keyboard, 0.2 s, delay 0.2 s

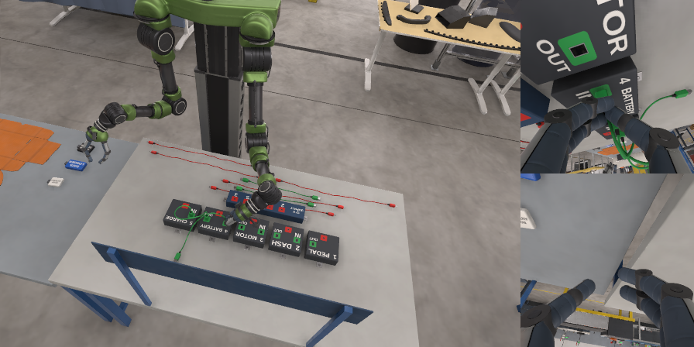R -664 1096 920, -12 81 -57, 98 19 6, 27, tips 0 -23 146, 12 21 147, -12 21 146. L -44 1119 644, -55 83 12, -51 -22 -83, 0, tips 0 6 144, 12 -1 144, -12 -7 146. Base. Camera 1203, 6 78 63, 100 -8 0

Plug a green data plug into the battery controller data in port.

L> r14 s1 thumb 0 20 7 index 0 -17 4 middle 0 -18 5
